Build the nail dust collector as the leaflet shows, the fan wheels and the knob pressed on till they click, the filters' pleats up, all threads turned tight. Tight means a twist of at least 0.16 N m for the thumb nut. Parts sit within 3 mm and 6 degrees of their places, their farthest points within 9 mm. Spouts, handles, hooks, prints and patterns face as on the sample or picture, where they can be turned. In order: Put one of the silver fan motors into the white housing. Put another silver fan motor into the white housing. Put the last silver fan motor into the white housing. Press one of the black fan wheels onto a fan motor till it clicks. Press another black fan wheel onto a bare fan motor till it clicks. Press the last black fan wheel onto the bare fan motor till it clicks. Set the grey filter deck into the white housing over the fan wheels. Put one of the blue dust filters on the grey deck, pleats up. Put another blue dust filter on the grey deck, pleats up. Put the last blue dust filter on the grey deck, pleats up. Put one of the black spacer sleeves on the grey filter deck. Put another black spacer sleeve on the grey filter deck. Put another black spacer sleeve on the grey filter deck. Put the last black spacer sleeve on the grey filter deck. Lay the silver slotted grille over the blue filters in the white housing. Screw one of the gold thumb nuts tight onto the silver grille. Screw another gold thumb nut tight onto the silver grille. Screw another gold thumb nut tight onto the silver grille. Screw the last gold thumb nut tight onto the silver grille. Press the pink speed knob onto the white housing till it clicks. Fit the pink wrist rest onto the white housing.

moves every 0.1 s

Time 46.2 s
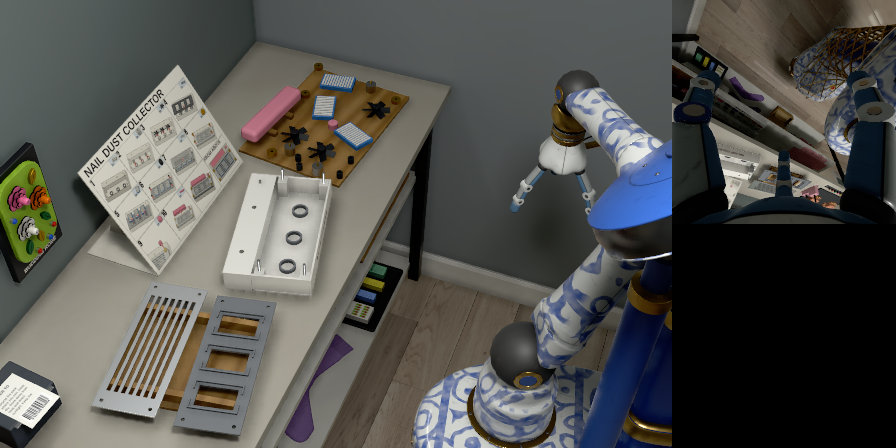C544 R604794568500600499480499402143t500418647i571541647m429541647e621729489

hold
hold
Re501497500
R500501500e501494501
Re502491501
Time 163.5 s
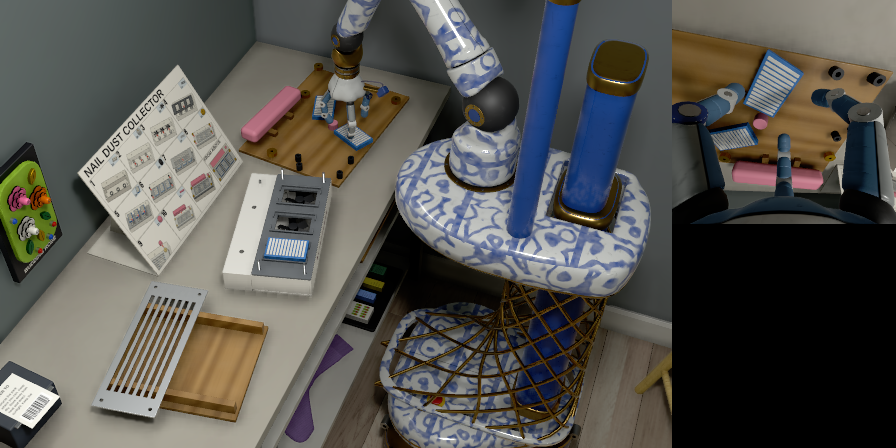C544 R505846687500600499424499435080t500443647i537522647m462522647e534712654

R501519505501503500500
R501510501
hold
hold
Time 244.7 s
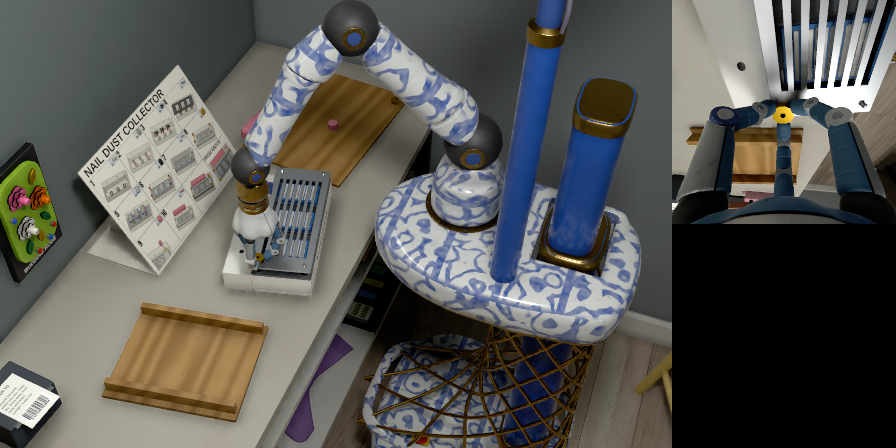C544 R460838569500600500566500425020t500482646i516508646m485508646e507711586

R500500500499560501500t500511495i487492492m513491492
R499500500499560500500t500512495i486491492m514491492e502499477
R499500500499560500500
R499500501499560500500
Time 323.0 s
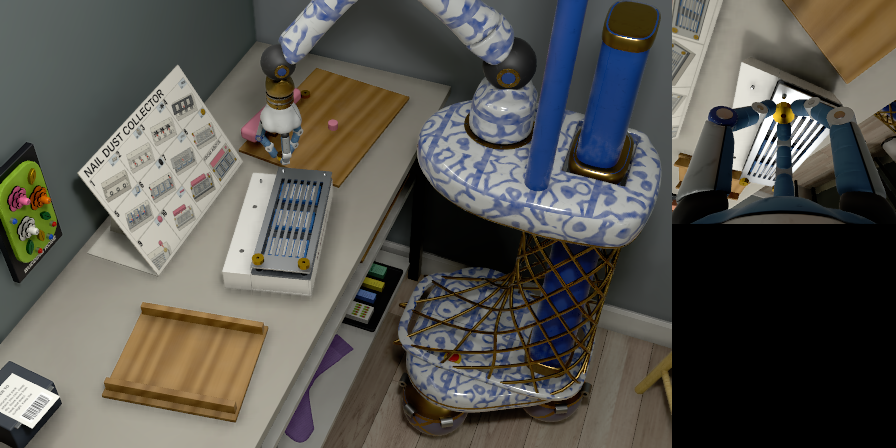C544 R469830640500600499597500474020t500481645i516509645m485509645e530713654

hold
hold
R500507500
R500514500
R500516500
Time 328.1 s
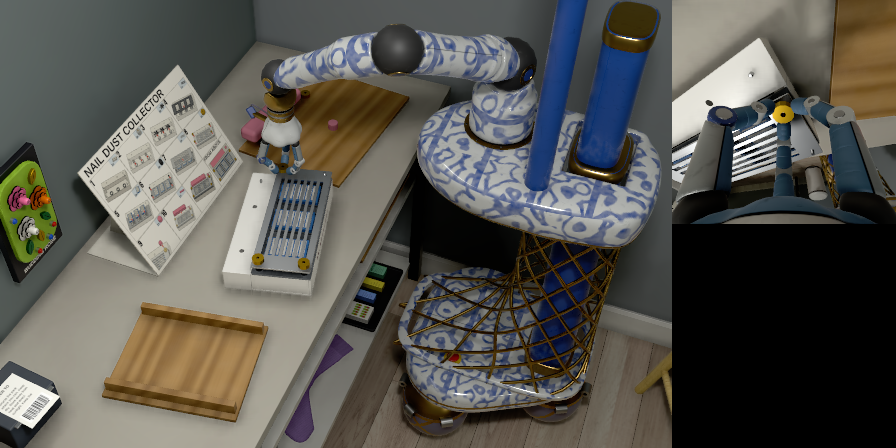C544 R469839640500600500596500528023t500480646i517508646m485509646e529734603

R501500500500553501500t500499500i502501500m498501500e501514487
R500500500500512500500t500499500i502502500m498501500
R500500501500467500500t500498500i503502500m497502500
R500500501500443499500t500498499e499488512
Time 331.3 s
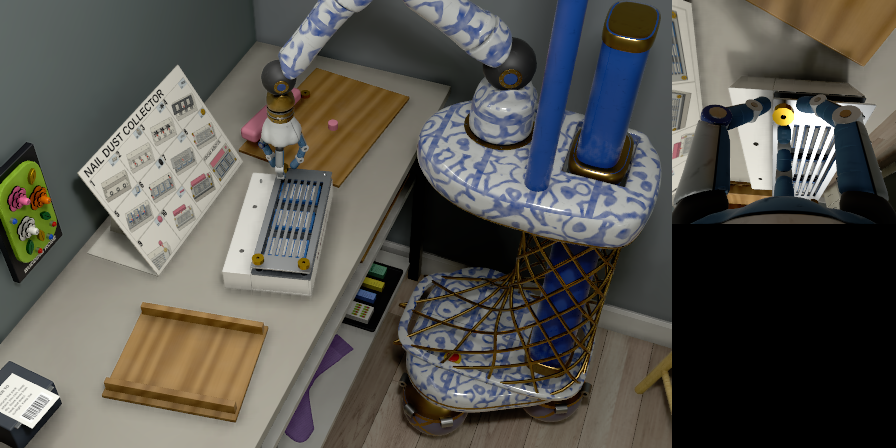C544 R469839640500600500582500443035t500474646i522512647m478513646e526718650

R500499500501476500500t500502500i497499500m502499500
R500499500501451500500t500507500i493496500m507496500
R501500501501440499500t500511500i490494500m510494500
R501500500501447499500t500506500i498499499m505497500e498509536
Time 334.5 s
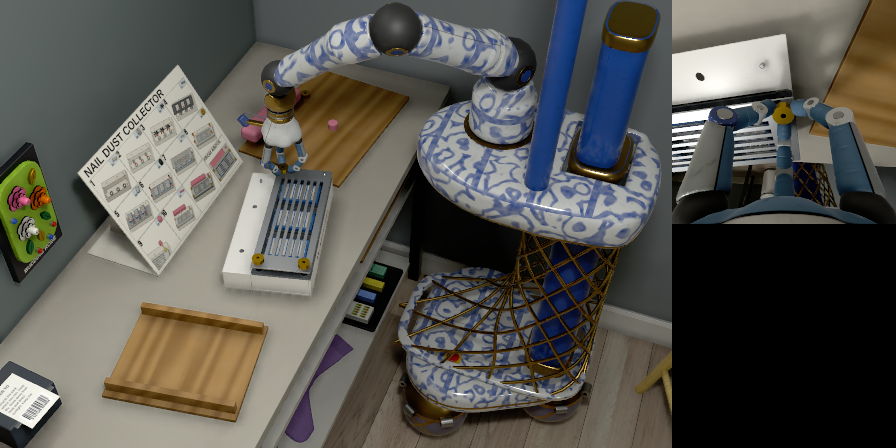C544 R469840640500600500572500569020t500481646i515508646m485509645e528728611

hold
hold
R501498500500524500500t500508496i490494495m509493495
R501498500499549501500t500503499i497498499m503498499e502511484
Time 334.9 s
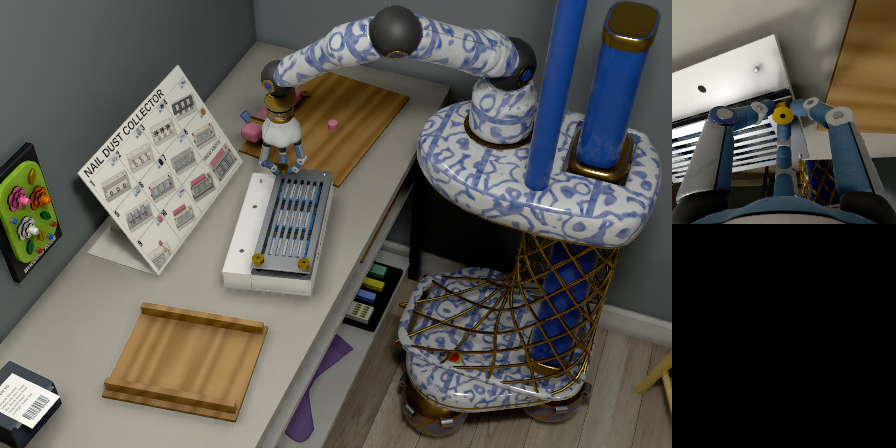C544 R469840640500600500582500557020t500481646i515508645m485509645e528728610

R501498500499560501500t500499500i501500500m500501500
R500498500500553501500t500499500i501501500m499501500
R500498500500512500500t500499499i501501499m498501499
R501499500500467499500t500498499i502502499m498501499
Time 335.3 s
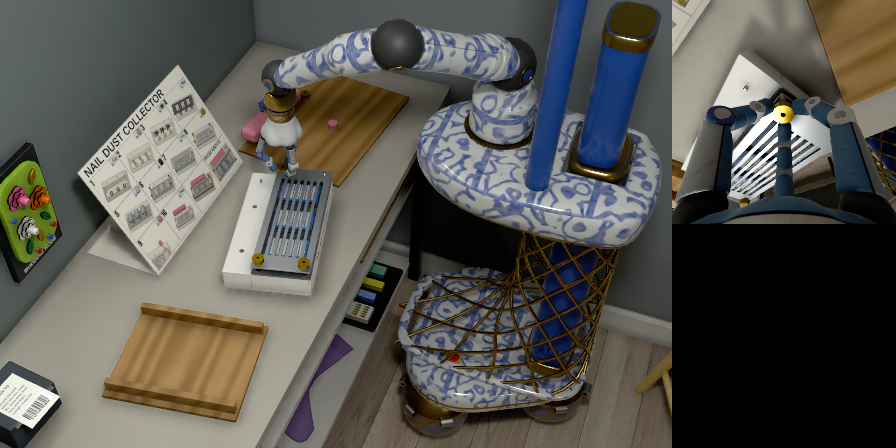C544 R469839640500600500600500509025t500479646i517509646m483510646e529732605

R501500501501443499500t500497500i503502500m497501500
R500500500501438500500e499489514
R500499500501439500500i503502501m497501501
R500500501501439499500t500499501i503502501m497501501
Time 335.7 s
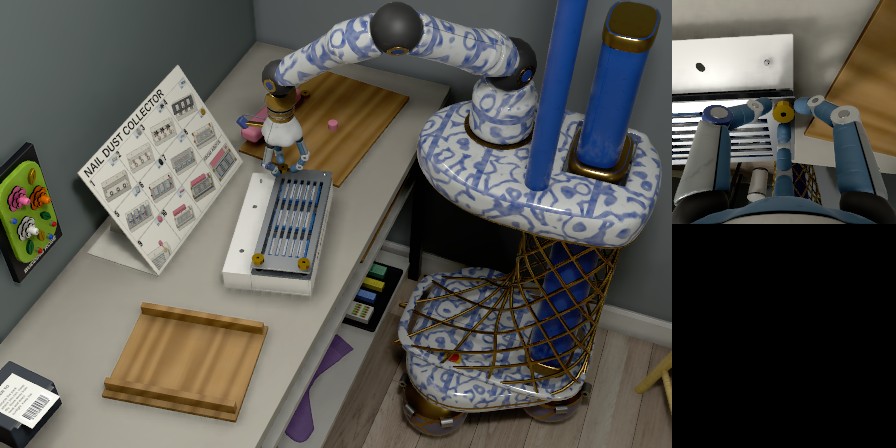C544 R469839640500600500556500583031t500476646i520511646m480511646e528727611

R500500500501439499500t500499501m497501501
R500500500500439499500
R500499500500438499500t500499500i501501500m499501500
R499499500501438499500
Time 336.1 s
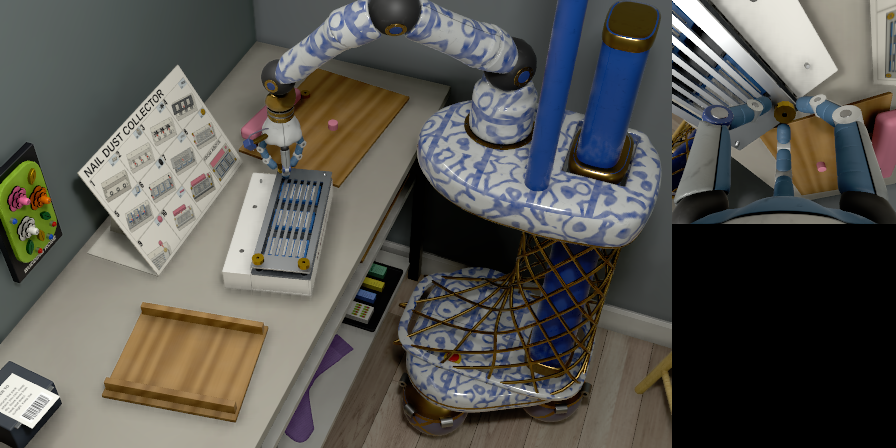C544 R469839640500600500470500595035t500475647i522512646m478512647e528722620

R500500500501439500500e499493517
R500500500500439500500
R500500500500439499500
R499499500501439499500
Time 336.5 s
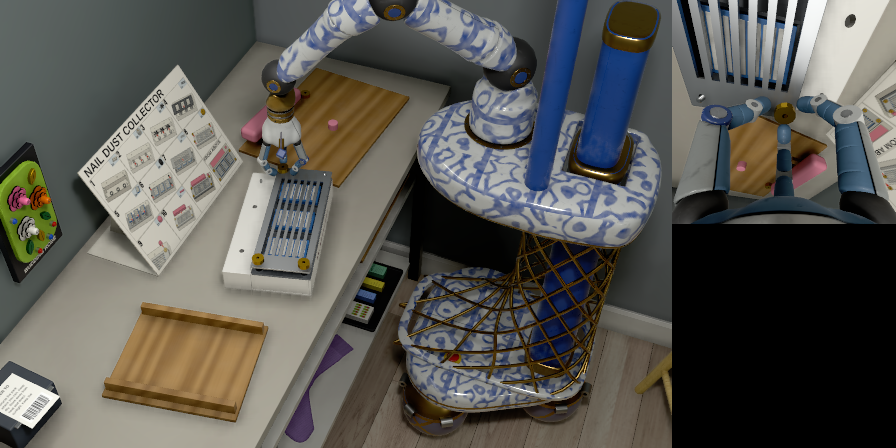C544 R469839640500600500411500546035t500474647i522513646m478513646e527719628

R500499500501439499500
R500499500501439499500
R500500500501439499500
R500500500500439499500e499498518
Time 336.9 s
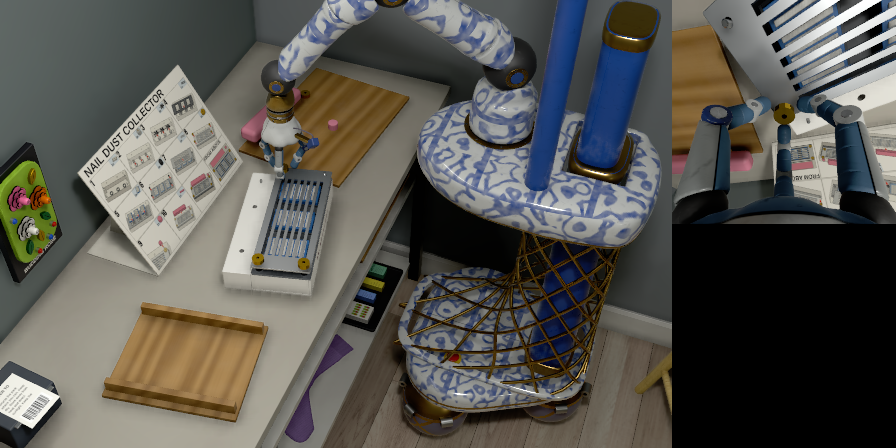C544 R469839640500600500414500449035t500474647i522513646m478513646e527718636

R500500500500439499500
R500500500501439500500
R500500500501439500500
R501500500501439499500
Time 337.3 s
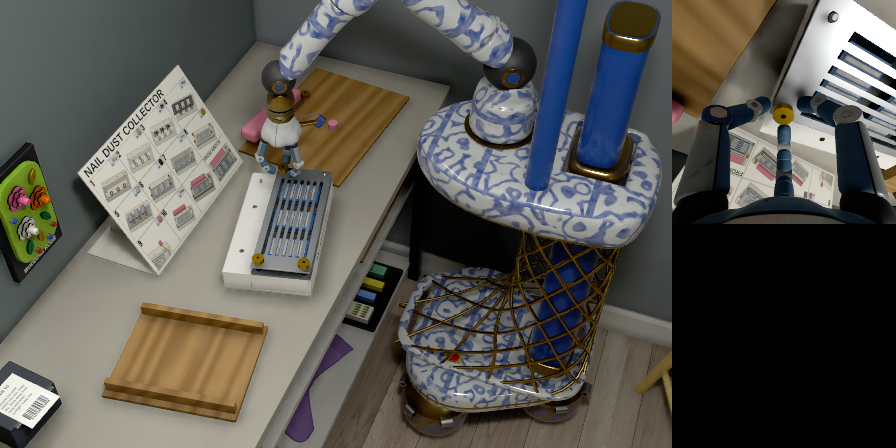C544 R469839640500600500486500401035t500474647i522513646m478513646e526717645

R500500500501439499500
R500500500501439500500
R500500500501439500500
R501500500501444499500e500503517
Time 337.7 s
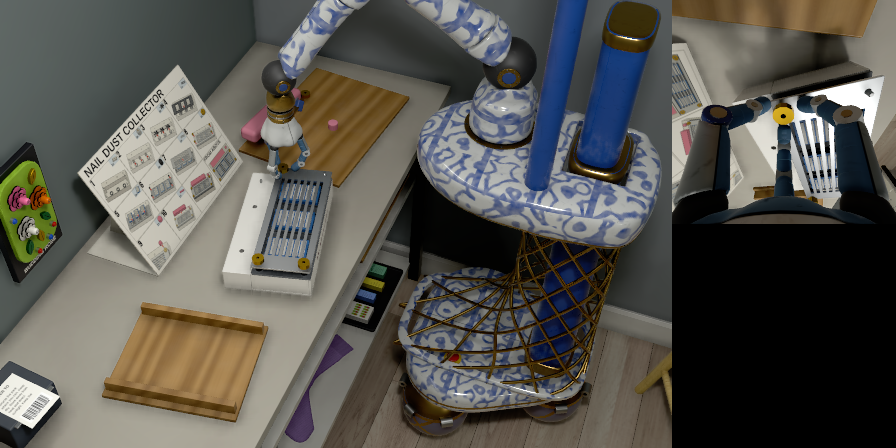C544 R469839640500600500568500427035t500474647i522513646m478513646e526718653

R500500500500464499500
hold
R500500500500498500500
hold
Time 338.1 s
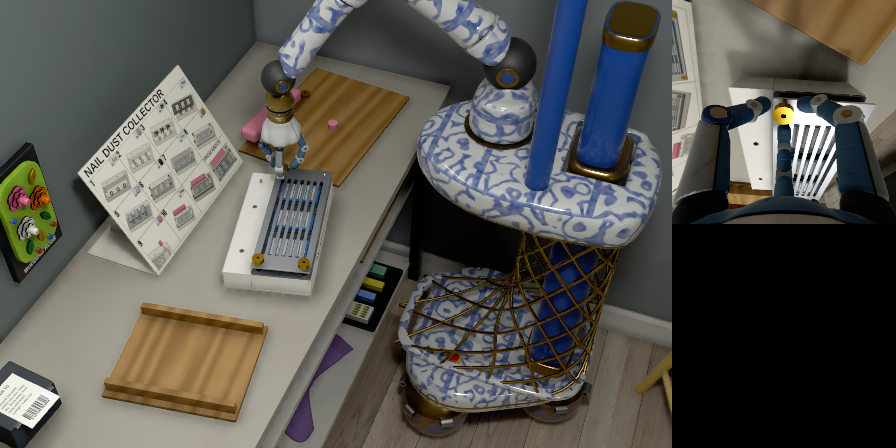C544 R469839640500600500582500443035t500474647i522513646m478513646e526719656

R501500500500496500500t500503500i498499500m502499500
R500499501500476500500t500508500i493496500m507496500
R500499501501453500500t500512500i490494500m510494500
R500499500501441500500t500504500i497498500m503498500
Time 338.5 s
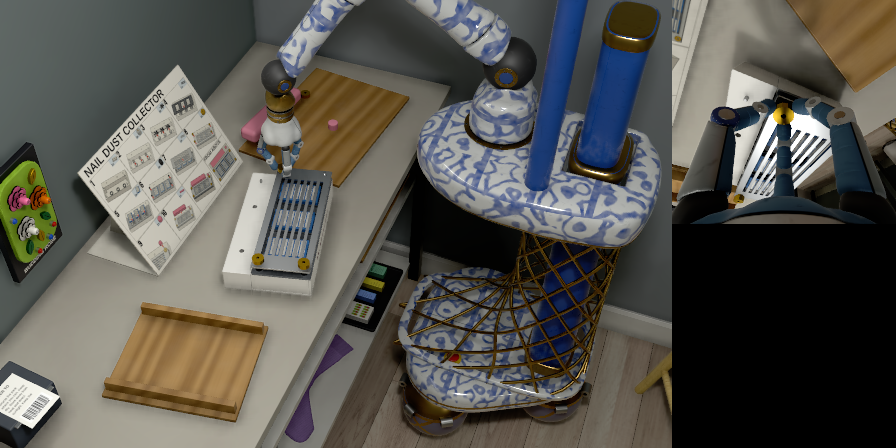C544 R469839640500600500599500485022t500481647i516509647m484510647e526720660

R500500500500447499500t500504498i495497497m505497497
R500500500500489500500t500508495i490495494m510494494e499504510
R500500500499534500500t500513493i485492491m515491491
R501499500499557501500
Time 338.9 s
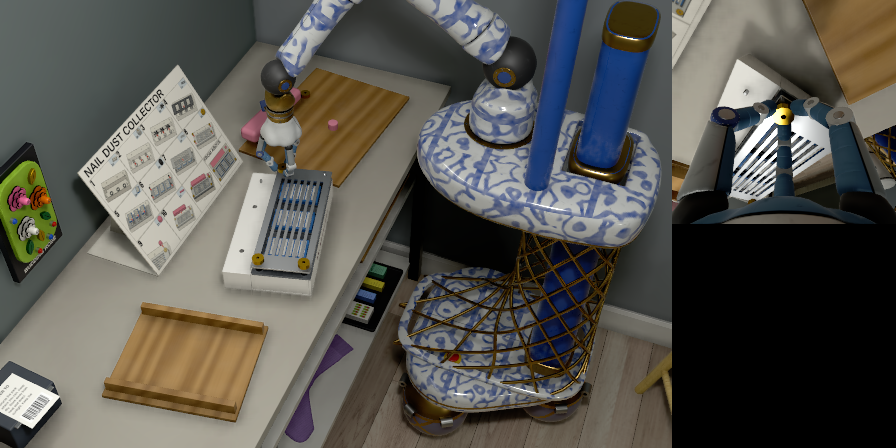C544 R469839640500600500599500483020t500482646i515508645m485510646e525721664

R500499499499561501500i487494493
R500498500499561500500
R500498500499561500500t500511495
R500498500499562500500m513490492
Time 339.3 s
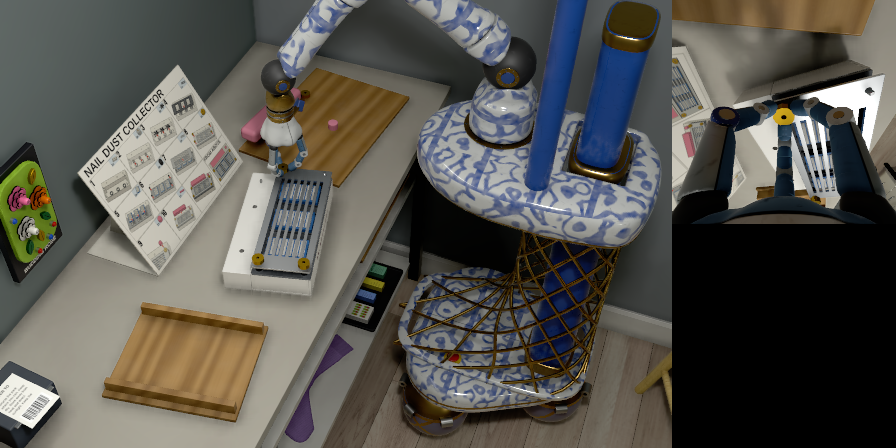C544 R469839640500600500548500412019t500483646i515508645m485510646e526719656

R500498500499562501500
R500498500500561501500
R500498500500561500500
R500498500499561500500e501499477
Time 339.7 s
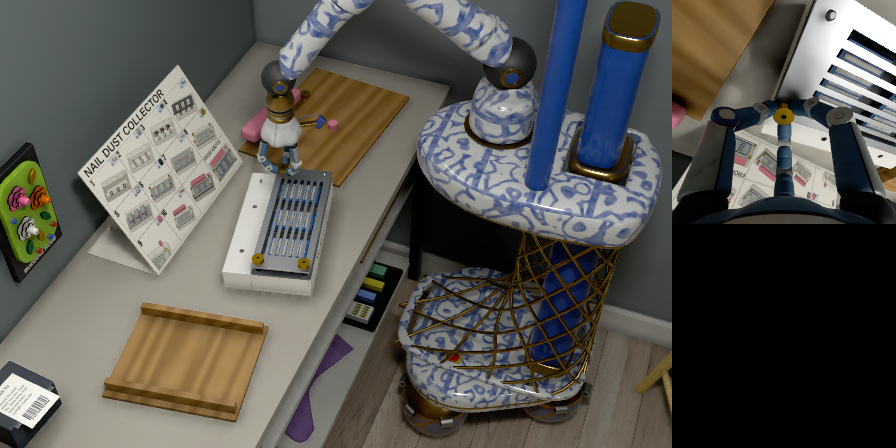C544 R469839640500600500461500408019t500483646i515508645m485509646e526718647

R500498501499561501500
R500498501499561501500
R500498501499561501500
R500498501499561500500i486495493
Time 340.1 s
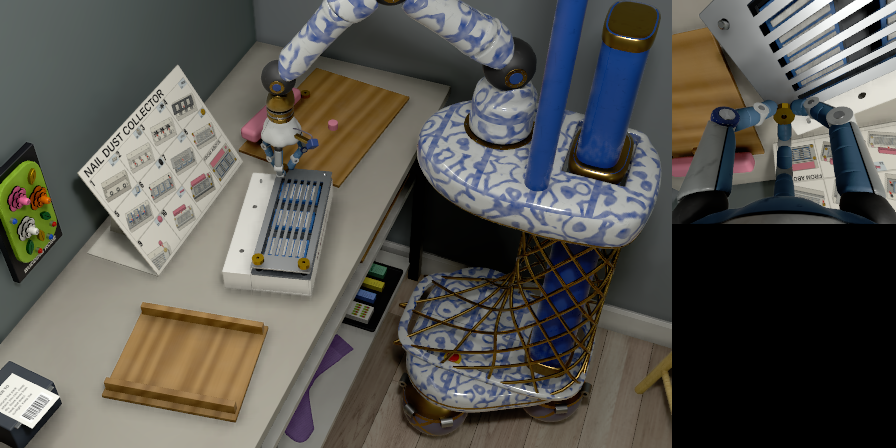C544 R469839640500600500404500472020t500483646i516508645m485509646e526718638

R500498501499561500500
R500498501499561501500
R501498501500561501500
R501498501500561501500
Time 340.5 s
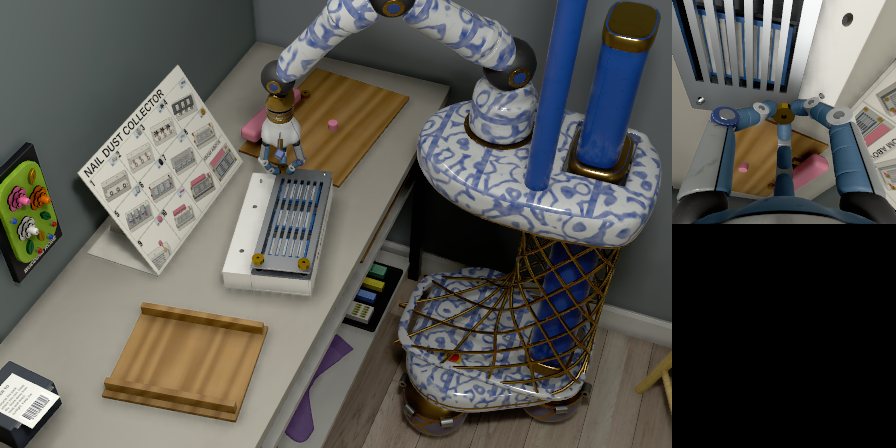C544 R469840640500600500418500558020t500483646i516508645m485509646e527719630

R501498501499561501500e502506477
R501498501499561501500
R501498501499561500500m512489492
R501498501500561500500
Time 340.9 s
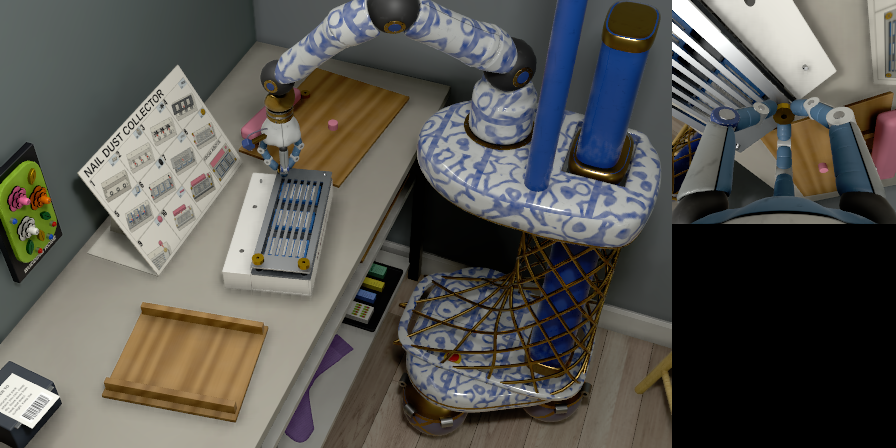C544 R469840640500600499494501600020t500482646i515508645m485509646e527722621

R502498501500562500500
R502498501500561501500
R502498501499557501500
R502498501500536500500
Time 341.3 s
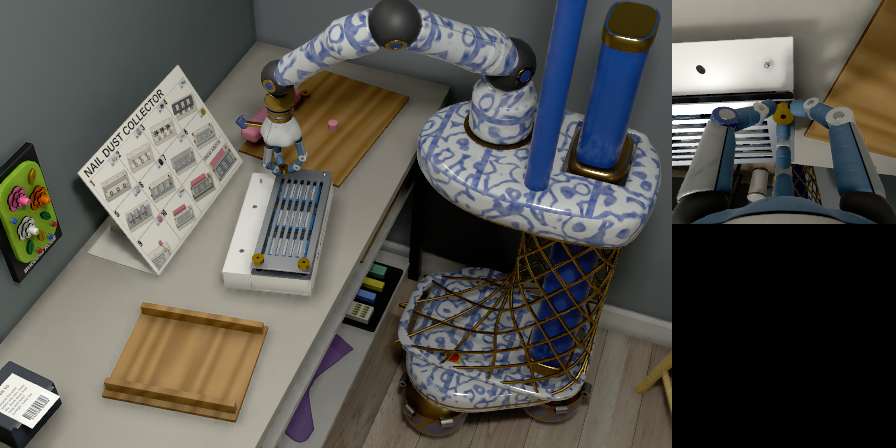C544 R469840640500600500565500576020t500482646i515508645m484508646e528726614

R502498500500514500500
hold
hold
R501498500500524500500t500509496i490497495m510493494
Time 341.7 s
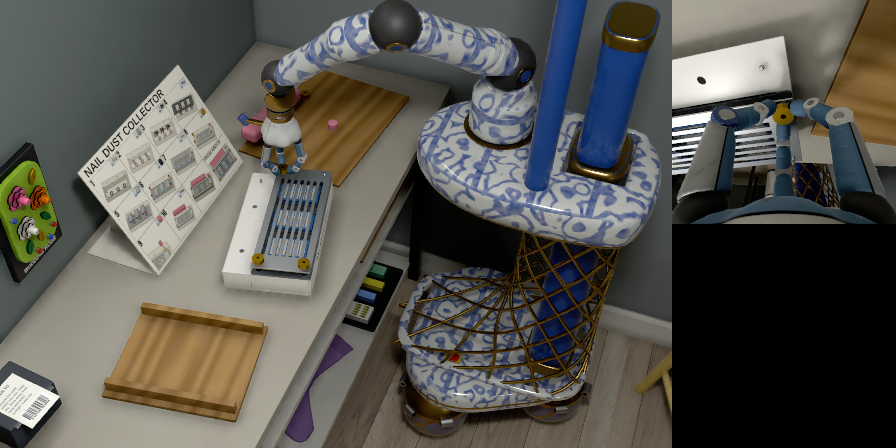C544 R469840640499600500577501564020t500482646i515508645m484508646e528727613

R502498500499549500500t500503499i497499499m504497499
R502498500499560500500t500499500i501500500m499500500
R501498500500553500500t500499500i501501500m499500500e501513483
R501499500500513500500t500499499i501501499m498501499
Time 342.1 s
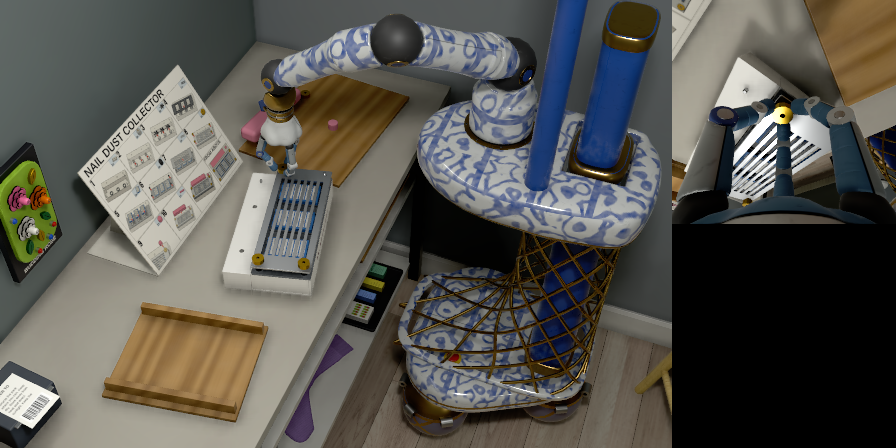C544 R469839640500600500600500495024t500480647i517509646m483510646e528731607

R501500500500469500500t500498499i502502499m498501499
R500500501501447499500t500495500i504503500m496502500
R500500500501442499500t500495500i504503501m496502501
R500500499501442499500m497502501e499490515
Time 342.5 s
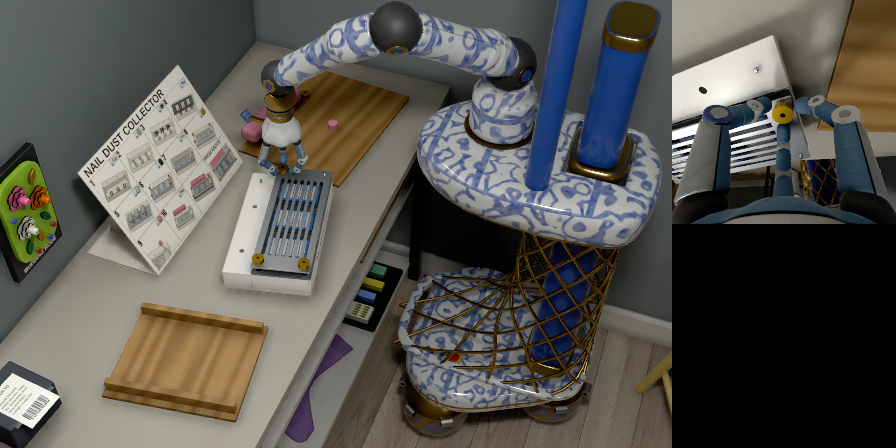C544 R469839640500600500577500564032t500475646i520511646m479511646e528727612

R500499500500442500500i502502501
R500499500500442500500m499501500
R500499501501442499500
R500500500501443499500e499493515
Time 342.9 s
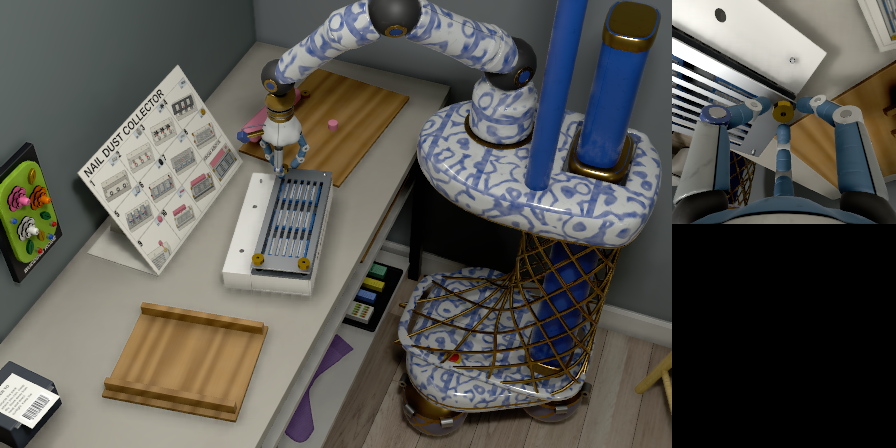C544 R469839640500600500513500599035t500474646i521513646m478512646e528723619

R500500500501443499500
R500500500500442499500
R500499501500442500500
R500500500500443500500
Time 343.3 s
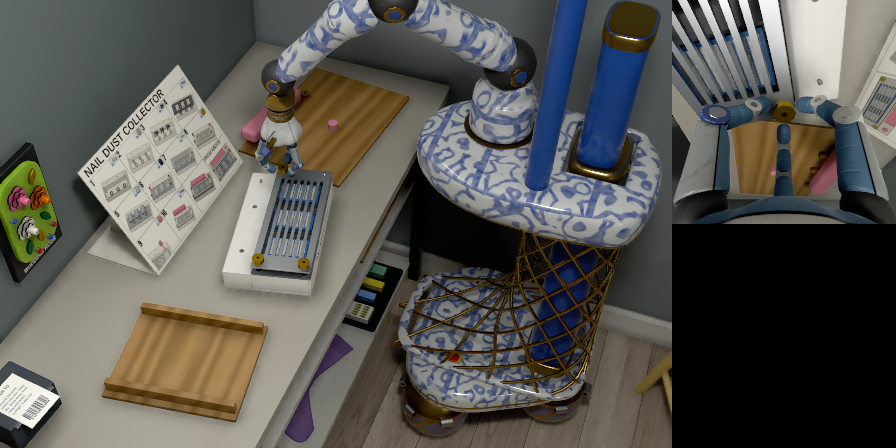C544 R469839640500600500434500575035t500474646i522513646m478512646e527720627

R500499500501443500500
R500500500501442499500
R500500500501442499500
R500500500501443499500e499498516
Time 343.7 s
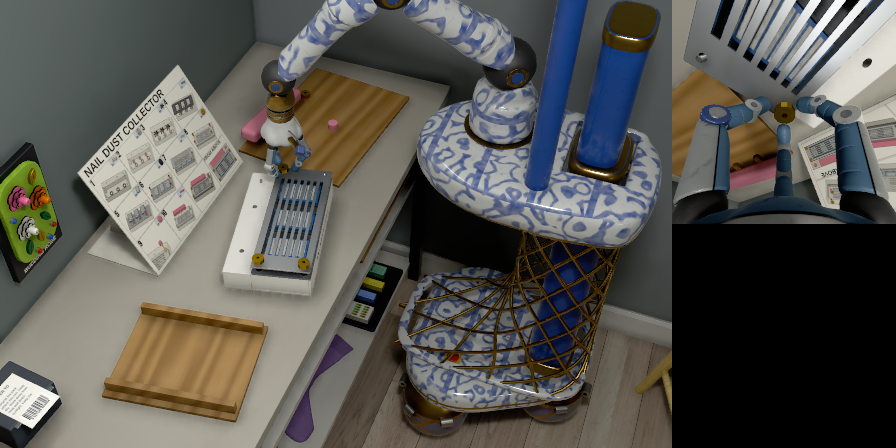C544 R469839640500600500400500490035t500474646i522513646m478512646e527718635

R500500500501443499500
R500500500501443499500
R500500500500445499500
R500499500500457500500
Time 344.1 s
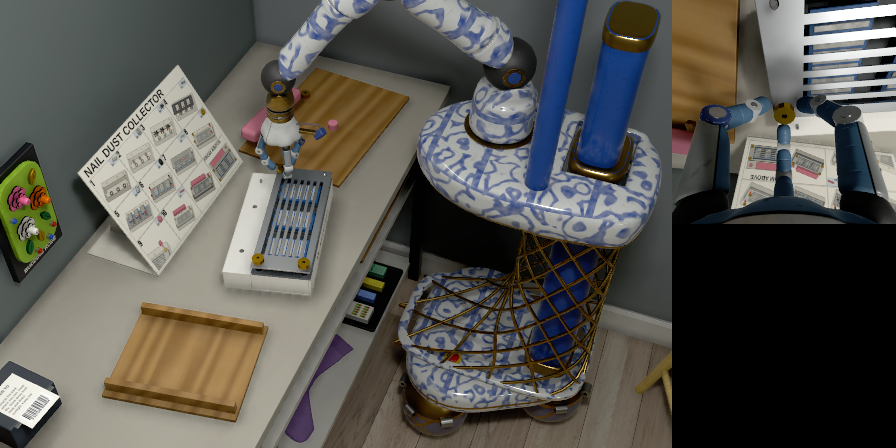C544 R469839640500600500438500421035t500474646i522513646m478512646e526717642

R500499500500472500500
R500500500500486500500
hold
R500500500
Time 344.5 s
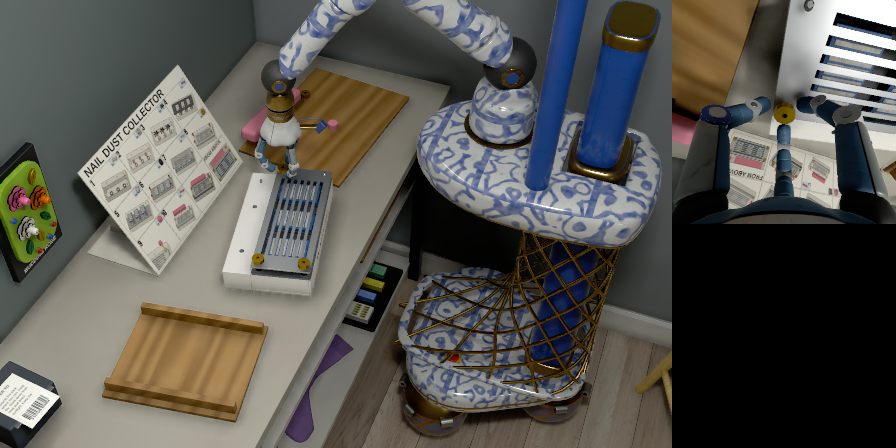C544 R469839640500600500454500411035t500474646i522513646m478512646e526717645

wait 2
Rt500505500i496497500m504498500
Rt500510500i491495500m509495500
Rt500511500i490494500m510495500
Rt500501500i498499499m502499499
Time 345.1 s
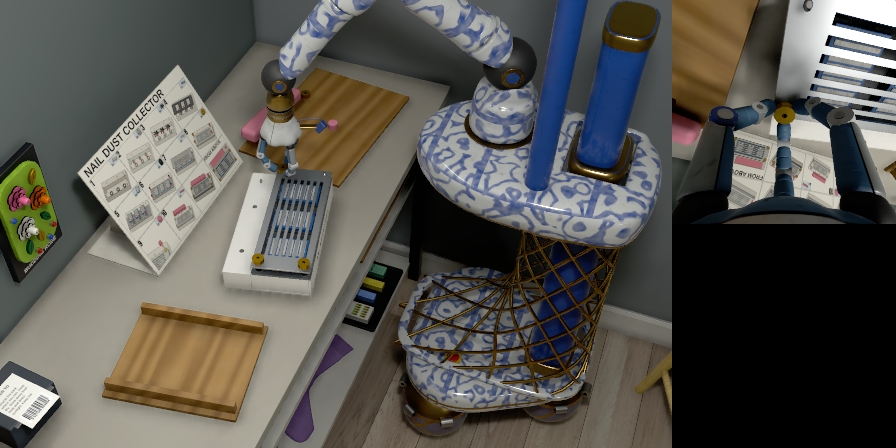C544 R469839640500600500453500412022t500481647i516510647m484509647e526717645

Rt500504497i493496495m507496496
Rt500509494i486492491m513493491
R500500500500512500500i487493493m512493493
R500499500500532500500t500508496i488493494m511494494
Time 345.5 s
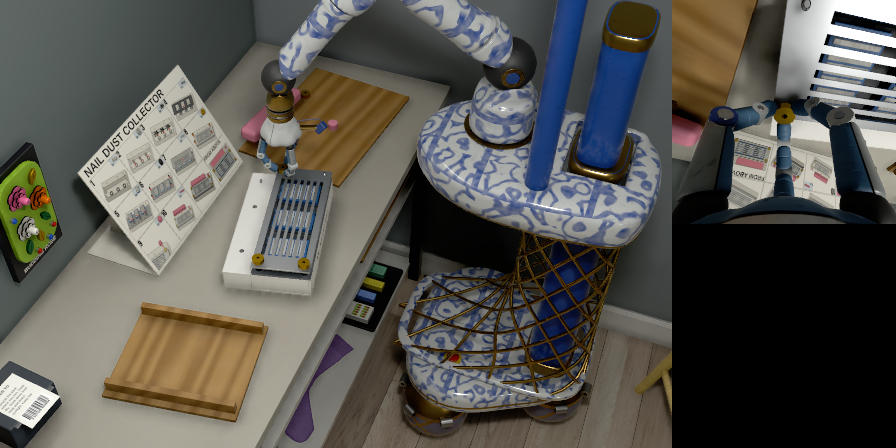C544 R469839640500600500452500412020t500482645i516509646m485509645e526718645

R500498500499546500500t500507497i488494494m510494495
R500498500499551501500t500508497i487494494m511493495e502500480
R501499500499553501500t500510496i485493492m512492493
R501499500500553501500t500511495i483492491m514491492
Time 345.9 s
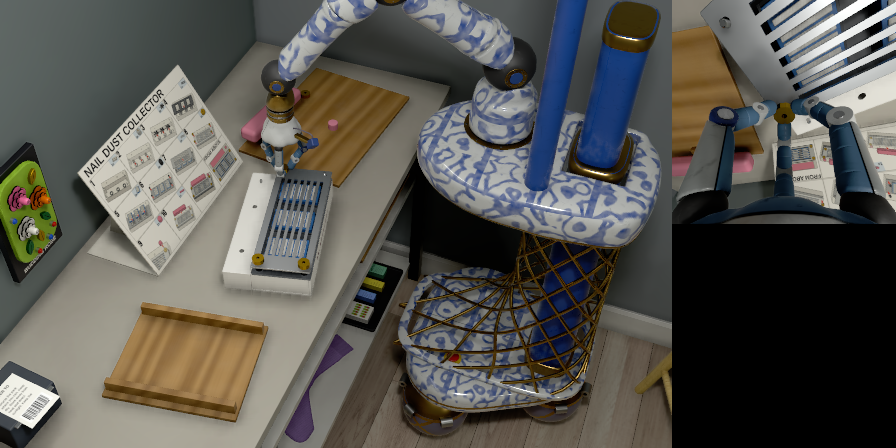C544 R469839640500600500405500470020t500482645i516508646m485509646e526718637

R500499500500552500500t500512494i482492490m515490490
R500498500499552500500m515489491
R501498500499552501500i481494490m514489491
R501498500499553501500
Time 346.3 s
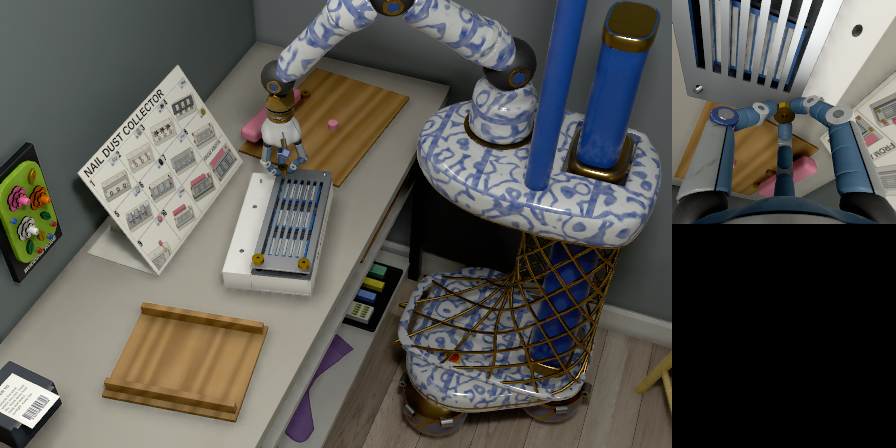C544 R469840640500600500407500536019t500483645i517506646m486510645e527719630

R501498500500541500500
R500498500500521500500t500511495i479496490m512487491
hold
Ri478498490m511485491
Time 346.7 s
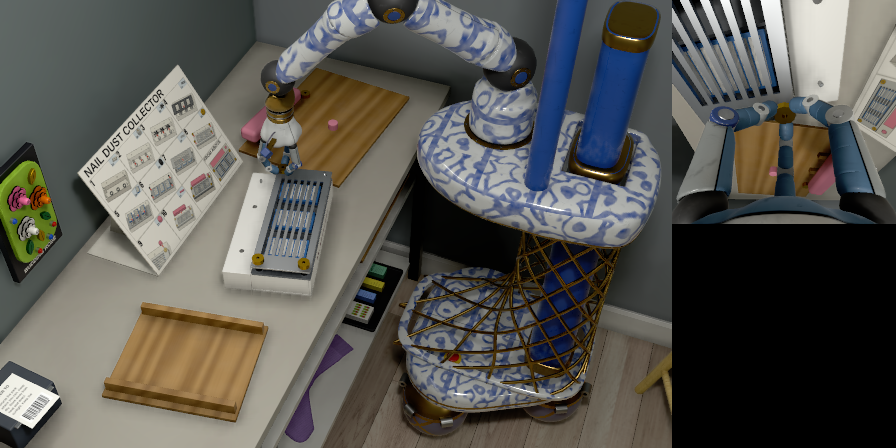C544 R469840640500600500433500574019t500483645i517505646m487511645e527720627

hold
hold
Ri478499490m511485491
R501497500
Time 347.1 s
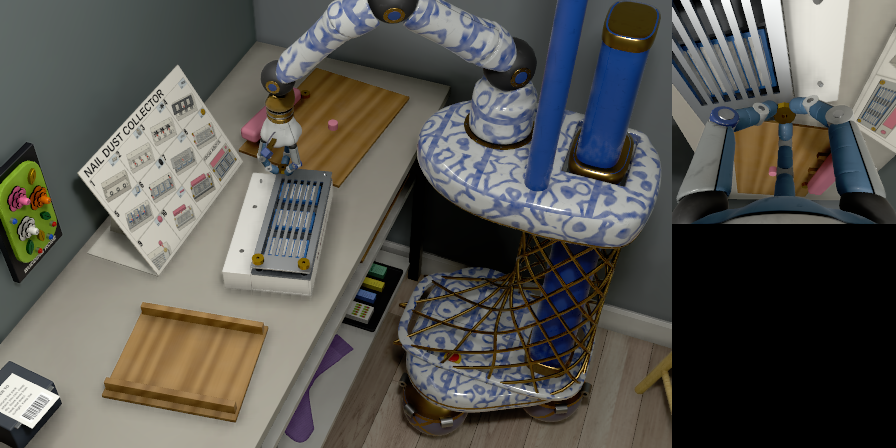C544 R469840640500600500433500574019t500483645i517506646m486510645e527720627

hold
Rt501511495i477499490m511484491
hold
hold
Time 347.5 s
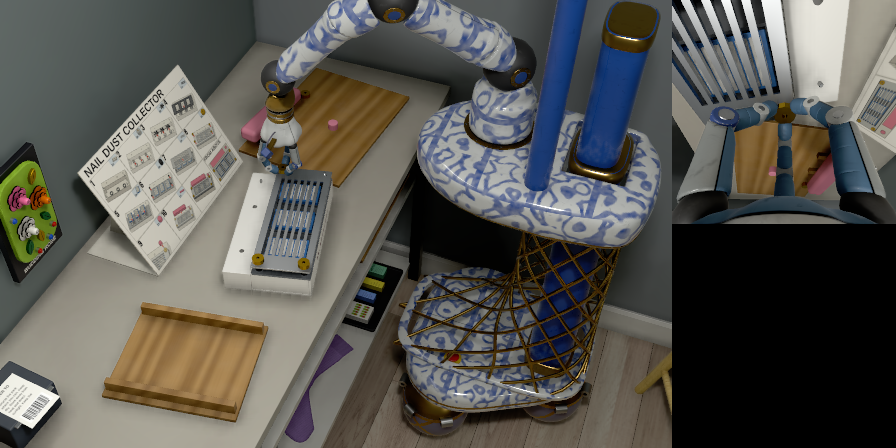C544 R469839640500600500433500574019t500483645i516507646m486510645e527720627

R501497501500511500500t501515492i472496484m517481486
R502497501500521500500t501516491i471495483m519481485
R502497501500526501500t501517491
R502497501500525501500t501516491m519480484
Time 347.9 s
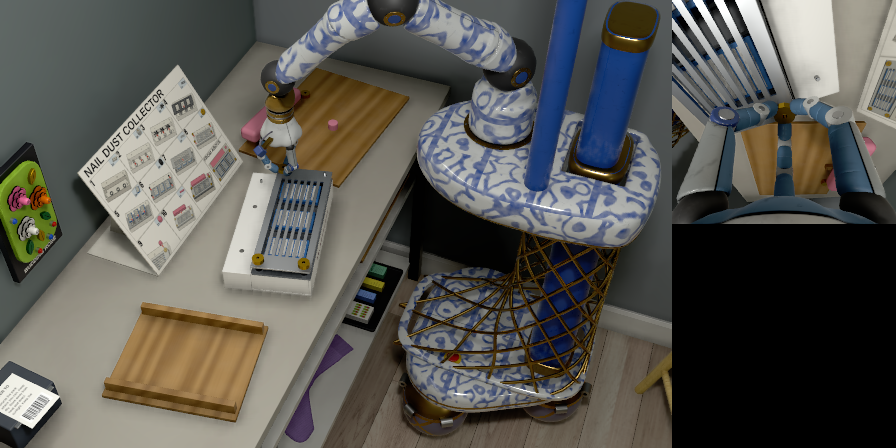C544 R469839640500600500447500585019t500483645i516507646m486509645e527720624

R502497501500516500500t501516491i470496483
Rt501516491
hold
hold
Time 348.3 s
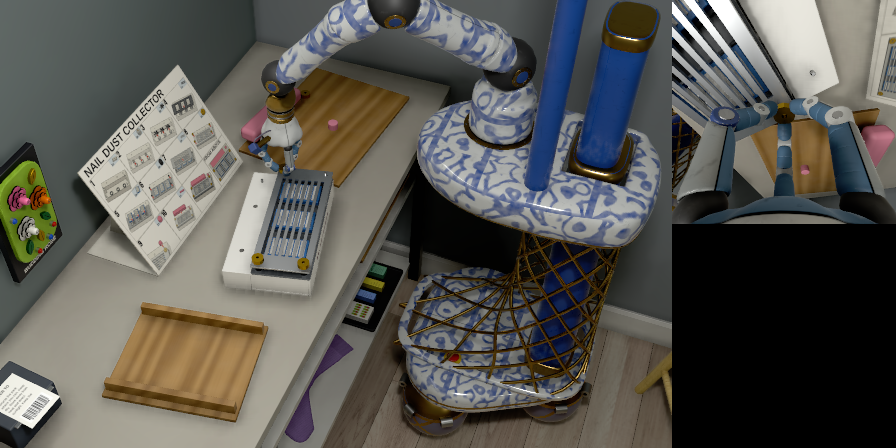C544 R470839640500600500463500593019t500483645i516507646m485509645e527721623

R501497500499512500500
R501497500499522501500
R500497500500526501500t501516491i470497483m519479484
R500497500500525500500
